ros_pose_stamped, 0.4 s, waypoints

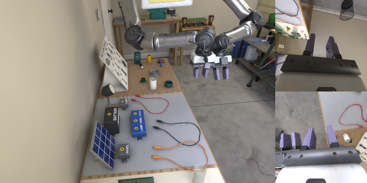R 491 88 264, 0 0 -100, 0 -100 0, 32. L 458 212 216, 56 1 -83, 0 100 1, 32. Base. Camera 1220 -219 697, -82 1 -57, 5 100 -6
right_pose: {position: {x: 0.4911, y: 0.0876, z: 0.2641}, orientation: {x: -1.000, y: 0.000, z: 0.002, w: 0.000}}
right_gripper: {position: 0.0323}
left_pose: {position: {x: 0.4580, y: 0.2125, z: 0.2159}, orientation: {x: 0.000, y: 0.956, z: 0.003, w: 0.295}}
left_gripper: {position: 0.0325}
base: {forward: 0.0000, left: 0.0000, turn_left: 0.000}

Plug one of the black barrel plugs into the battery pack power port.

right_pose: {position: {x: 0.4921, y: 0.0866, z: 0.2643}, orientation: {x: -1.000, y: 0.000, z: 0.002, w: 0.000}}
left_pose: {position: {x: 0.4593, y: 0.2118, z: 0.2165}, orientation: {x: 0.000, y: 0.955, z: 0.003, w: 0.295}}
base: {forward: 0.0319, left: 0.0008, turn_left: -0.129}
